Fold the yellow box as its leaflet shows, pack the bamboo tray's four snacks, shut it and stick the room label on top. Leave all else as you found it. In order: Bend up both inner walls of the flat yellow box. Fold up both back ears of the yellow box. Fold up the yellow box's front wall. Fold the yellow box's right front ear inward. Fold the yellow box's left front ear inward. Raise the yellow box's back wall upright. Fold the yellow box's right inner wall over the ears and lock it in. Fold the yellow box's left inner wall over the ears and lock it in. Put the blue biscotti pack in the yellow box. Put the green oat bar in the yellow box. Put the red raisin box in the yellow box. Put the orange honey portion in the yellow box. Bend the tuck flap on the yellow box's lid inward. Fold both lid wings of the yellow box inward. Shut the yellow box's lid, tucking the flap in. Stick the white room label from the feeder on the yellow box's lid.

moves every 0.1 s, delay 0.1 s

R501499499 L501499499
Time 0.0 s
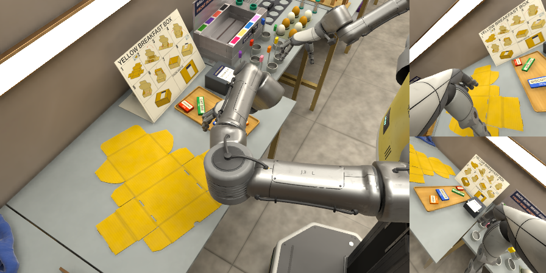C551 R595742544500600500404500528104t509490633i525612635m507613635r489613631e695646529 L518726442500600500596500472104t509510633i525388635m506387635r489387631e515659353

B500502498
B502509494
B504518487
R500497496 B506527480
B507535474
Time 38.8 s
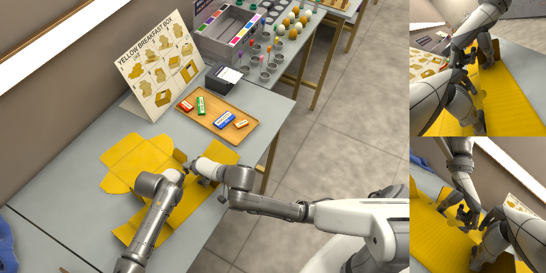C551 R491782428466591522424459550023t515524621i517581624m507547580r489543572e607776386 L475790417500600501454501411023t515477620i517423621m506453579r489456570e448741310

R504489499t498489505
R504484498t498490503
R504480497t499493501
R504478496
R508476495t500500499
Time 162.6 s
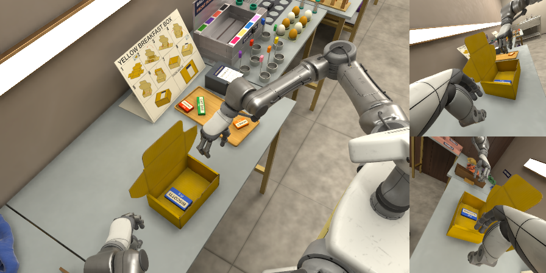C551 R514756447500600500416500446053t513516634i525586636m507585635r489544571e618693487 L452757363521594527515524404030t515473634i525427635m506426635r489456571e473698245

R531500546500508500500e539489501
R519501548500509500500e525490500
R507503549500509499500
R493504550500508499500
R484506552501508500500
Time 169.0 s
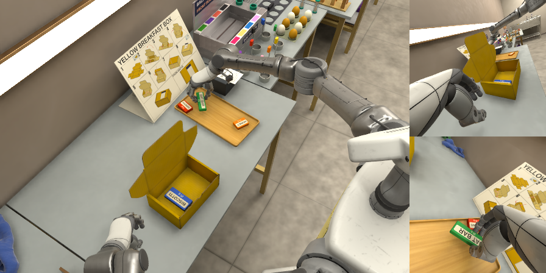C551 R498773522500600500401500484027t515528634i526572635m507572635r489545562e596702482 L452757363521594526515524404030t515473634i525427635m506426635r489456571e473698244

R520478460499490500500t500508498
R524485452499490500500t500508498i499497500
R526488449499490500500t500508498
R526489449499491500500t500508498
R526489449499491500500t500508498i500496499
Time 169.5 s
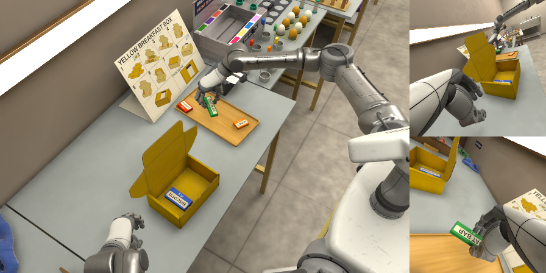C551 R510763498500600501406500467027t515529634i525572636m507572635r489546562e617695487 L452757363521594526515524404030t515473634i525427635m506426635r489456571e473698244

R526489448499490500500t500508498e525488502
R525489448499490500500t500508498
R523489449499490499500t500508498
R520490450499490499500t500508498
R512492451498490500500t500508498
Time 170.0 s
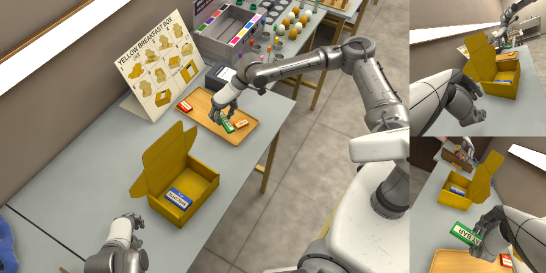C551 R521758475500600501412500452027t515528634i526572636m507572635r489546562e629690488 L452757363521594526515524404030t515473634i525427635m506426635r489456571e473698245

R502494454498491500500t500508499
R489496456499491500500t500508499
R478498458500491499500t500508499e464507500
R471500460499490499500t500509498e458508499
R466499461499490500500t500508498e453510496
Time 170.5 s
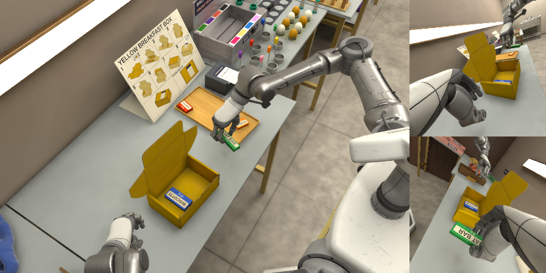C551 R517756452500600500421501439027t515528635i526572636m507572635r489546562e618692487 L452757363521594526515524404030t515473634i525427635m506426635r489456571e473698245

R464500462499491501500t500508498e451511493
R464500462500491501500t500508498
R465501462500491501500t500508498
R465500463500491501500t500508498
R469506468500492500500t500508498
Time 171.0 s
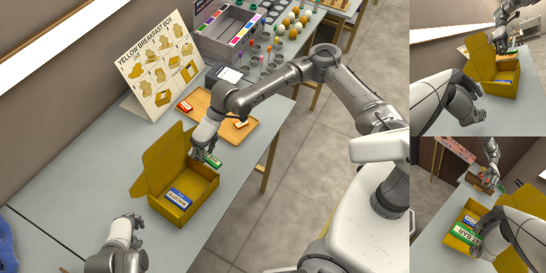C551 R498757432500600500432500426027t515528634i526572636m507572635r489546562e593697482 L452757363521594526515524404030t515473634i525427635m506426635r489456571e473698245

R475515476500494500500t500508498
R484526488500496501500t500508498
R492536498t500508498
R496541503t500508498e494522492
R497542504t500508499
